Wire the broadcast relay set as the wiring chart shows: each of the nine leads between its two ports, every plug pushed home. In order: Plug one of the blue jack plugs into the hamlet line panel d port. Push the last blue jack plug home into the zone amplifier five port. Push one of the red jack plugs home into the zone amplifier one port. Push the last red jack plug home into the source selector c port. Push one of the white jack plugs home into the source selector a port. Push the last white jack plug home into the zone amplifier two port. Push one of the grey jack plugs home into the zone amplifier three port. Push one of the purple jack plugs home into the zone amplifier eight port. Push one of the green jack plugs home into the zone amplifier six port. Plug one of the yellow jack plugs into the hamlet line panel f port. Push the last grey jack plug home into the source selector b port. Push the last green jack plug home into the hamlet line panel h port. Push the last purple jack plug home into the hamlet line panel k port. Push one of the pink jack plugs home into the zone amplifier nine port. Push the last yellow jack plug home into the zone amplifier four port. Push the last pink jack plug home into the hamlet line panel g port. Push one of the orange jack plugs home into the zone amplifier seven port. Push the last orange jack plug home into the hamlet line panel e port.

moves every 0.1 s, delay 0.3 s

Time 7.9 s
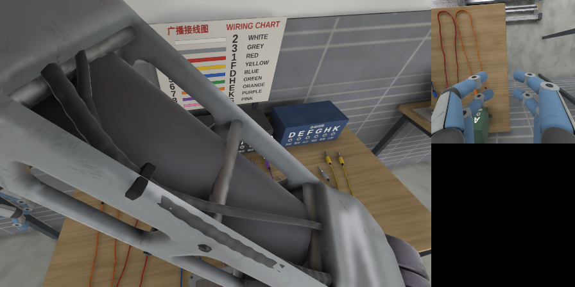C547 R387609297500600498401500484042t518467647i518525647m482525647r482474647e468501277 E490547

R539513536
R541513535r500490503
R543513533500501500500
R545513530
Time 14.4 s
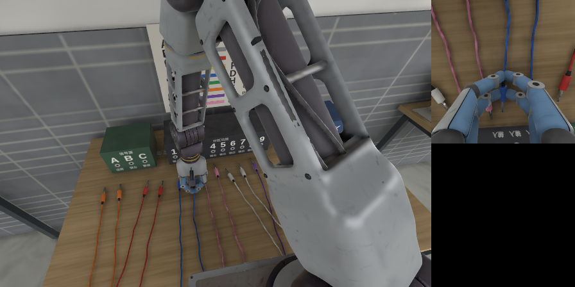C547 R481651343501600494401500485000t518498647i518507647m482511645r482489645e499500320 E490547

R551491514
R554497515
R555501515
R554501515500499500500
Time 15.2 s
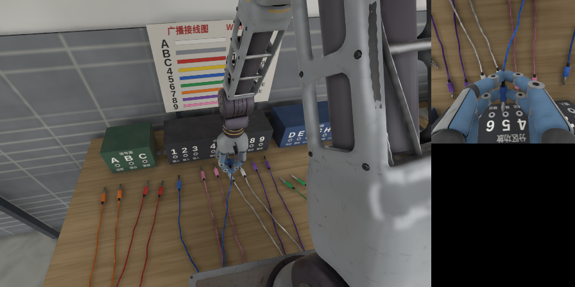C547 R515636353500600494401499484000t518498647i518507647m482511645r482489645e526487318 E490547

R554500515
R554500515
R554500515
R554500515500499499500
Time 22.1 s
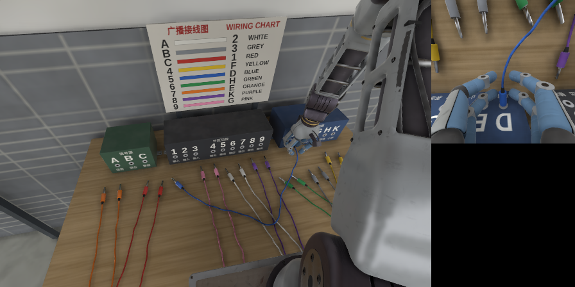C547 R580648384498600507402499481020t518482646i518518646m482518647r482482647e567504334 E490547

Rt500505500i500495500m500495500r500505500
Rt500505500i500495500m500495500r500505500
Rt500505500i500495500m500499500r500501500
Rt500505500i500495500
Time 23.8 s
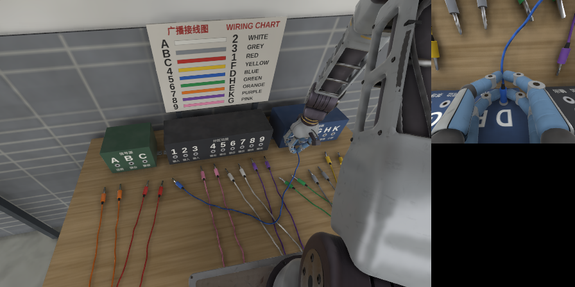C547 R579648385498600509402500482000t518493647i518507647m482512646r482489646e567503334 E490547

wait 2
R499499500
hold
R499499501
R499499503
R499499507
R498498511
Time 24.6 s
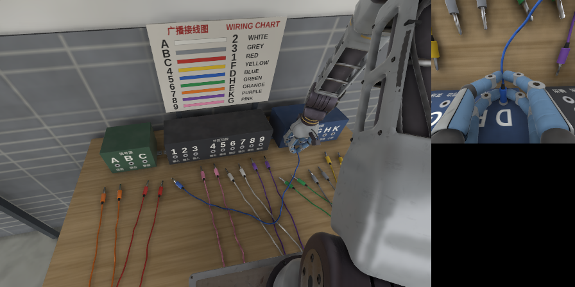C547 R579648385498600509402500482000t518493647i518507647m482511646r482489646e567503334 E490547

R498498511
Rm500459471
R500499503
R501499499
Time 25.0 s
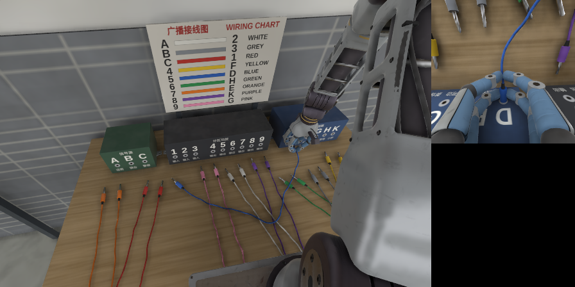C547 R579648386498600508402499482000t518493647i518507647m482511646r482488646e567504334 E490547

R500499499
hold
hold
Rt500530481i500460471m500462475r500538475
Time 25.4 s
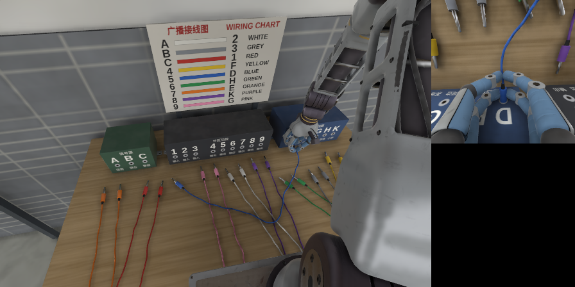C547 R579648386498600508402500482000t518493647i518507647m482511646r482488646e567504334 E490547

R500498500t500515490i500478486m500478488r500522488
Rt500496498i500501497m500498498r500502498
R500496499t500489500i500510500m500507501r500494501
R498488493t500489500i500512500m500507500r500493500
R494480486t500494501i500508501m500503501r500498501
R483476479500498499500t500497500i500505500m500503500r500498500
R470478476499495499500t500497500i500504500m500504500r500496500
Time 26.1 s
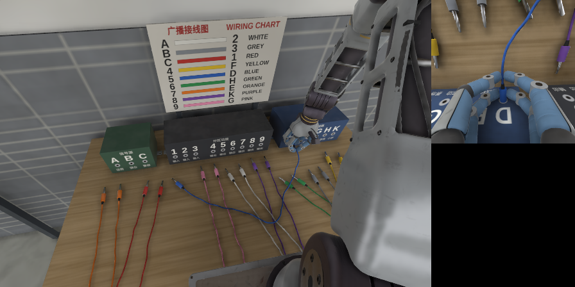C547 R579647386498600509402500482004t518489646i518509645m482513646r482486646e567503334 E490547

R459486477498492499500t500494500i500506500m500507500r500493500
R452496481498491499500r500494500
R449500484498491499500
R449500484498491500500
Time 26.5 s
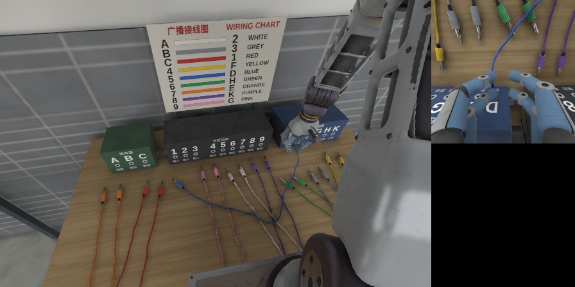C547 R572638378499600509402501478021t518481646i518519646m482518646r482482647e561494326 E490547

R449500484498491500500
R449500483497491499500
R449501483497490499500
R449500483498490500500
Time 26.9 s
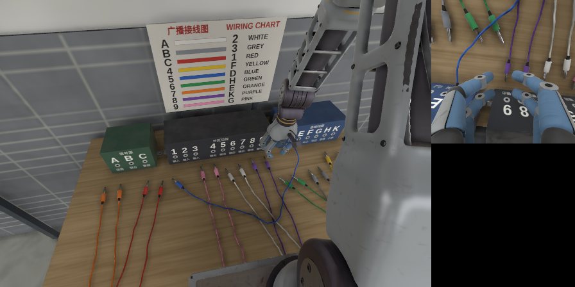C547 R551637370500600506406502465031t518476647i518523646m482524647r482476647e548490323 E490547

R449500483498490500500
R449500483498491500500
R449500484498491499500
R449500484498491499500
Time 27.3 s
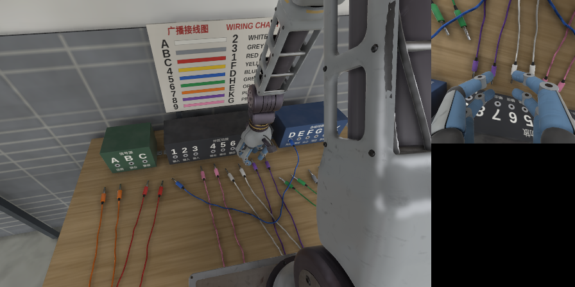C547 R529637363501600503412502452031t518476647i518523646m482524647r482476647e535488321 E490547

R449500484498490500500
R449500483498490500500
R449500483498491500500
R450501483498491500500
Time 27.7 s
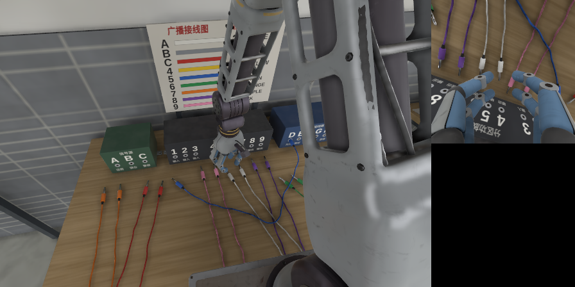C547 R507637356502600500419502441031t518476647i518523646m482524647r482476647e521488317 E490547

R452505484498491499500
R455510486498492499500
R466515489498495500500
R480516493
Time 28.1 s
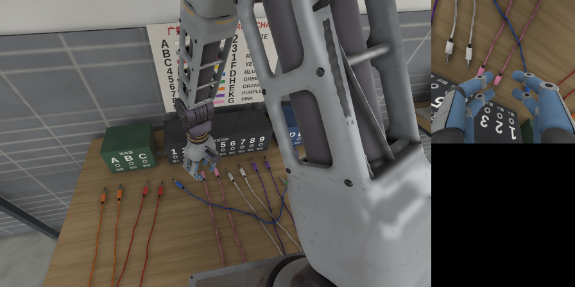C547 R486637348503600498429501430031t518476647i518523646m482524647r482476647e507490313 E490547

R491511497
hold
hold
hold
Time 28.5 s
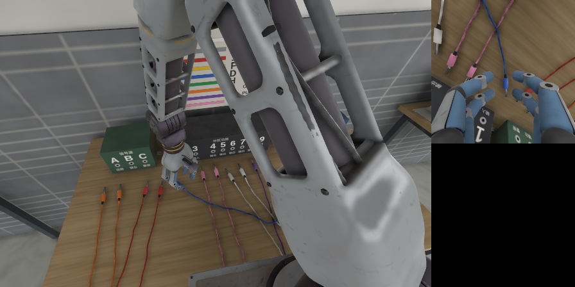C547 R471642343505600496434500425031t518476647i518523646m482524647r482476647e496495313 E490547

R500508500t500503500i500497500m500497500r500503500
R499517500t500503499i500496499m500496499r500504499
R499523501501499501500t500513496i500482494m500481494r500519494
R499523500t500502500i500499500m500498500r500502500
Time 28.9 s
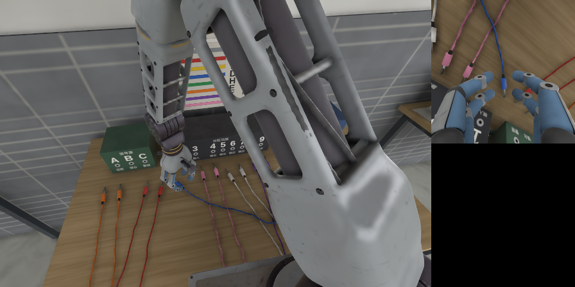C547 R470643343505600496434500425031t518476647i518523646m482524647r482476647e496496313 E490547

R500522500500499500500t500503499i500495499m500495499r500505499
R499518500500499500500t500511496i500485494m500485494r500515494
R500511500t500498502i500503502m500504502r500496502
hold
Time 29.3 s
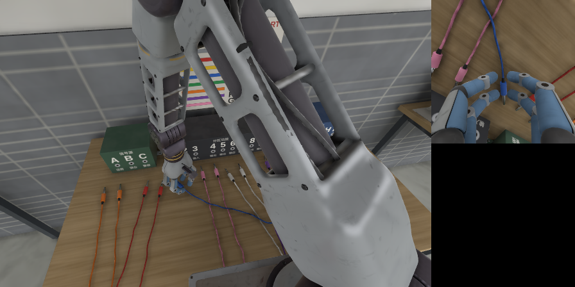C547 R470652343504600497435500424012t518485644i518513643m482513644r482487644e492502317 E490547

R500502500t500494504i500508505m500506503r500494503
Rt500503501i500499502
hold
Rt500505500i500495500
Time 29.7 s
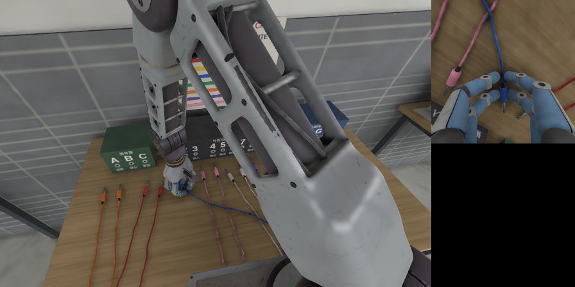C547 R470656343504600497436500423012t518485646i518513645m482514644r482487644e490505319 E490547

Rt500506500i500495500
Rt500506500i500495500
Rt500506500i500495500
Rt500506500i500495500
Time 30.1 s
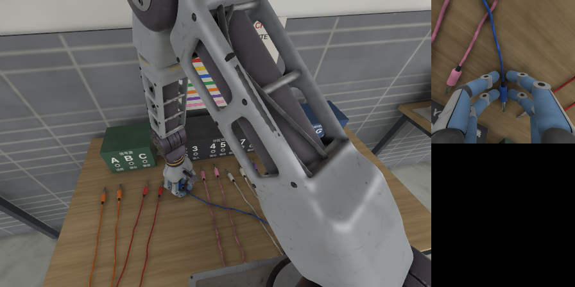C547 R470656343504600497436500423010t518487647i518513647m482515645r482485645e490505319 E490547

Rt500506500i500495500
Rt500507499i500494499
Rt500507499i500493499
Ri500492499
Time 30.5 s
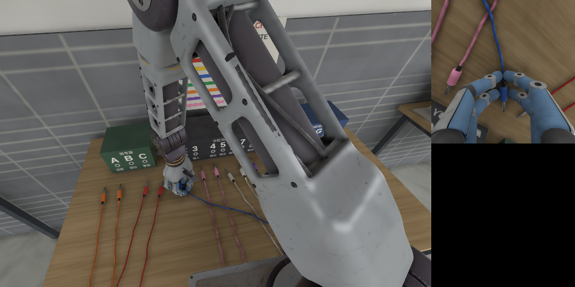C547 R470656343504600497436500423000t518492647i518509647m482515645r482485645e490505319 E490547

Rt500510495i500487494m500492497r500509497
Rt500522487i500470482m500473488r500527488
Rt500532478i500458468m500460476r500540476
Rt500533476i500455464m500461474r500538474
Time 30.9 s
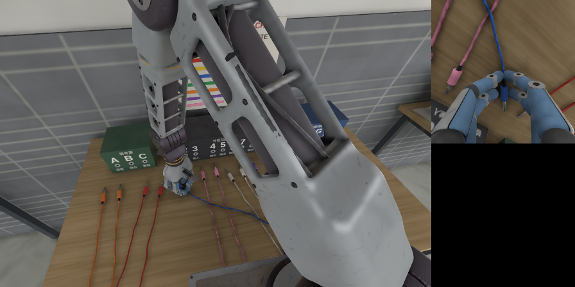C547 R470656343504600497436500423000t518494649i518508648m482517646r482483646e490505319 E490547

R501501500t500532478i500457466m500462475r500537475
R503490501
R505475501
R508459502
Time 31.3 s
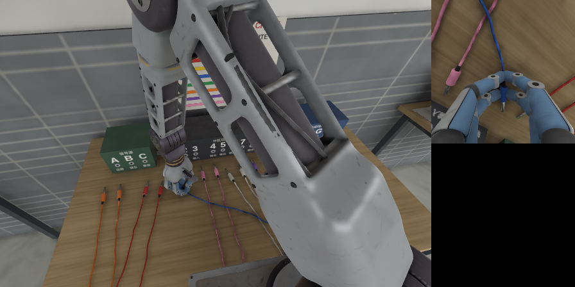C547 R470656343504600497436500423000t518498646i518506646m482511644r482489644e490505319 E490547

R511452504500501500500
R518463507500507500500
R524479510500513500500
R529492512500517500500
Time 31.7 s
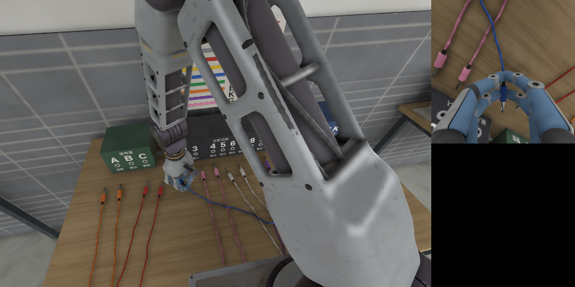C547 R472646344504600497436500424000t518498646i518506647m482511644r482489644e495498315 E490547

R532497512500518500500
R532500513500518500500
R532500513500519500500
R533501512500519500500
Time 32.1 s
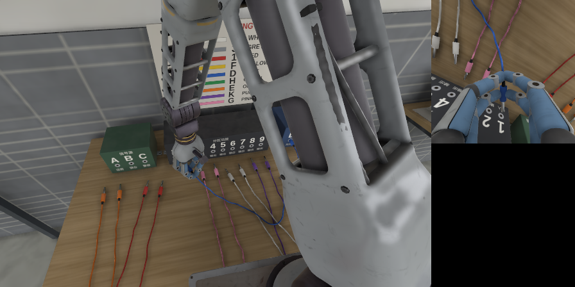C547 R481635348503600497424500435000t518498646i518506647m482511644r482489644e506490312 E490547

R533501512500518500500
R530503513500518500500
R526507513500517499500
R521514514500511499500
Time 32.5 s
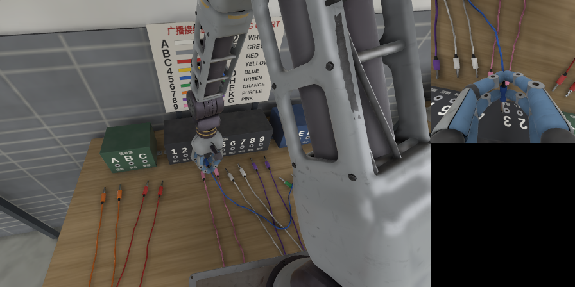C547 R495635353501600496409499459000t518498646i518506647m482511644r482489644e514489316 E490547

R517520514500505500500
R512523513
R508521510
R504513506
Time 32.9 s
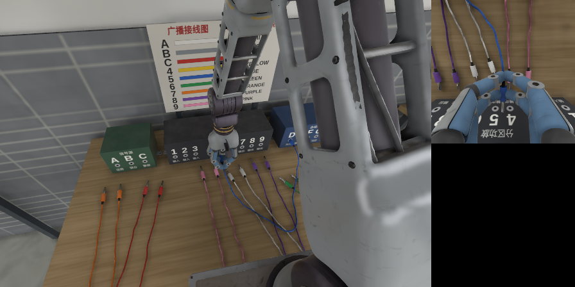C547 R506639359500600495402499480000t518498646i518506647m482511644r482489644e521491321 E490547

hold
R499500500
hold
hold
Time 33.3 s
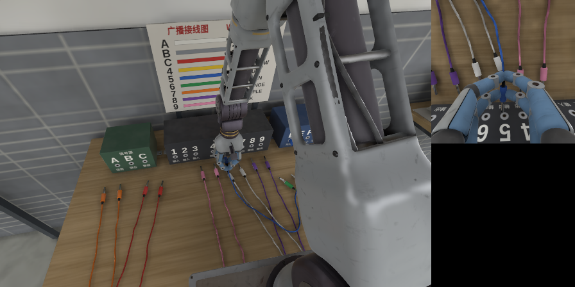C547 R510647363500600495402499482000t518498646i518506647m482511644r482489644e522497329 E490547

hold
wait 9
R500503501504498500500
R499504502506497500500
R498503503505498500500
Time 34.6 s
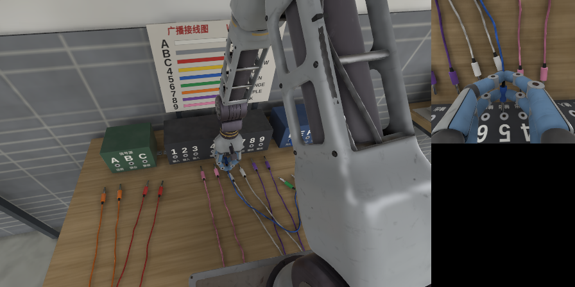C547 R510647363500600495402499481000t518498646i518506647m482511644r482489644e522498329 E490547

R498501506t501530479i500457467m500465476r500536476
R499500507t501528482i500460471m500467480r500533480
R499499507t500526483i500462474m500469482r500531482
R500499505t500527482i500461472m500468481r500532481
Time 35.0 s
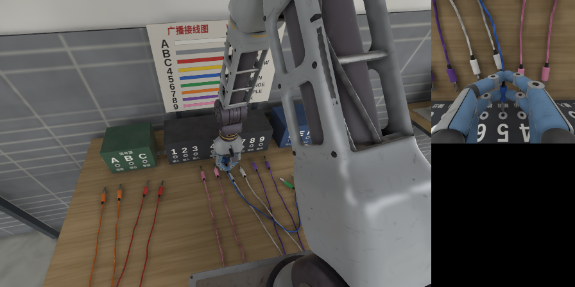C547 R510648364500600502402500479000t518498646i518506647m482511644r482489644e521498328 E490547

R500499504t500528481i500460471m500467479r500533479
R500498503i500459469m500466478r500534478
R500497504t500529480i500458469r500535478
R499498506t500530479i500457467m500464476r500536476
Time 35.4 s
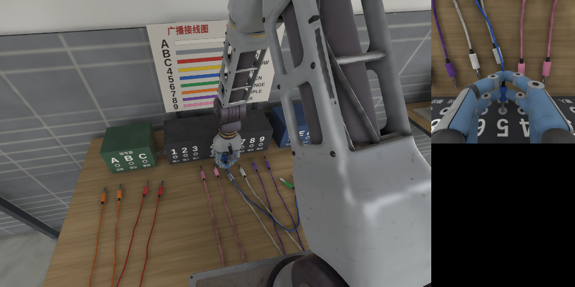C547 R509648366500600502402501479000t518497647i518506647m482511644r482489645e521498329 E490547

R498501510t500529480i500459469m500474483r500528482
R497502514t500530480i500458468m500474484
R496503516t501530479i500457467m500473483r500530481
R496503513t501527482i500461472m500477487r500526485
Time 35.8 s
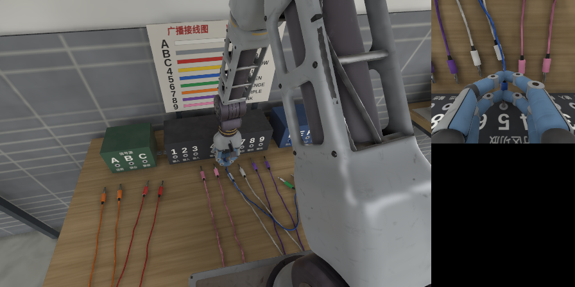C547 R509646368500600502402501479000t518497646i518506647m482504641r482494642e521498329 E490547

R496503514t500524486i500465478m500482491r500521489
R496503514t500519489i500471483m500488495r500515493
Rt500512493i500480489m500497499r500506497
R497503510502500501500t500505497i500491495m500507504r500497501
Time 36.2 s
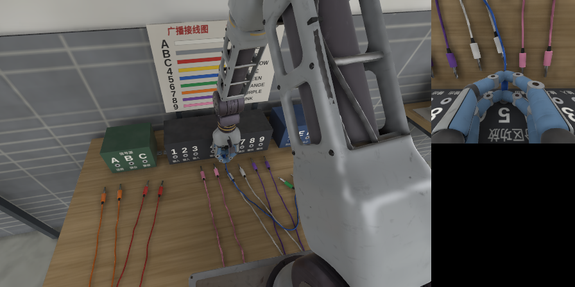C547 R509646372501600501402501479000t518498646i518507647m482503640r482494642e521499330 E490547

R498503506t500500498i500495497m500511505r500494502
R498502505m500512506
Rt500501498i500496498
Rm500511506
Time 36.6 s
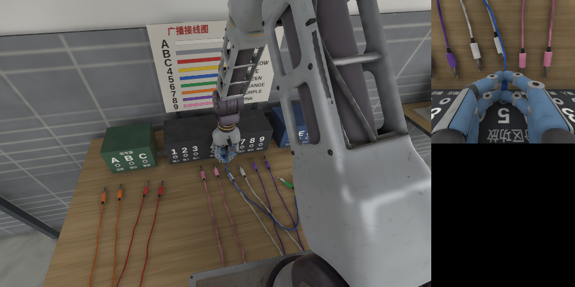C547 R509646372501600500402501478000t518496647i518506647m482502639r482491643e521500331 E490547

Rm500510506
R500500500500500500500r500501500
hold
hold
R499502501
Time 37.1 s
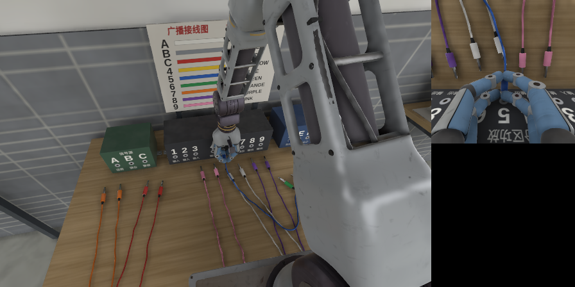C547 R509646372500600501402500478000t518494646i518507647m482503639r482487645e521499330 E490547

R500500500m500508505
Ri500495498
Rm500508504
Rm500507503r500501500
hold
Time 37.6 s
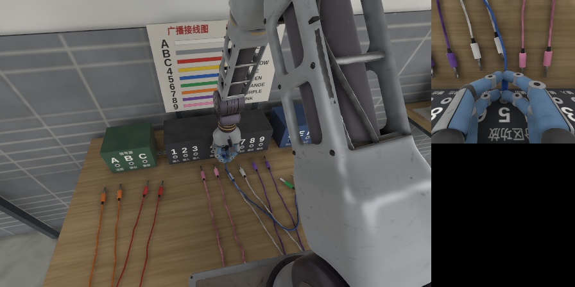C547 R509646371500600501402500478000t518494646i518507647m482504641r482488645e522498330 E490547

Rt500500499i500498499r500500501
Rt500494500i500506500m500510504r500497501
Rt500487500i500513500m500512504r500494501
Rt500487501i500515501m500513505r500494501
Ri500510501m500515506
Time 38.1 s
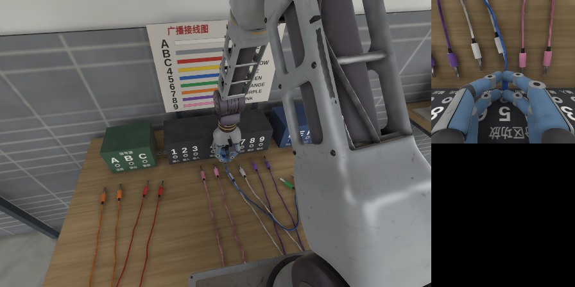C547 R509646371500600501402500478000t518493646i518506646m482505642r482488645e522498330 E490547

Rt500497500m500514505
R500504498503501501500m500504501
R499507494508503502500t500501500i500499500m500499499
R499507493507503502500
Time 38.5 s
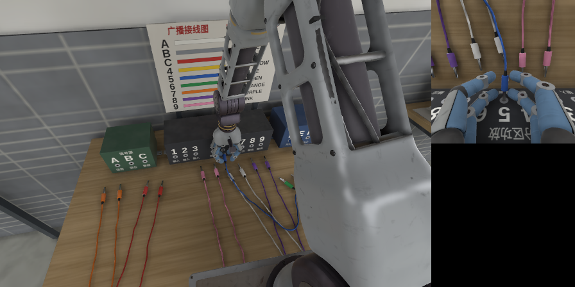C547 R509646371500600501402500478024t518480647i518520647m482518647r482482646e522498330 E490547

Rt500501500
Rt500501500
hold
Rt500501500i500499500
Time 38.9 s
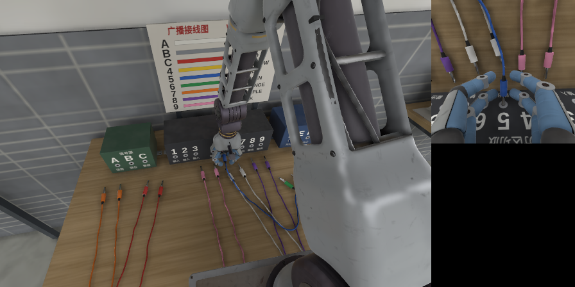C547 R509648370498600509402500482023t518480646i518519647m482519647r482482646e521498329 E490547

R501501497502500500500
R501502494503500501500
R501502492504500501500
R501502492504500501500
R501501494503500501500
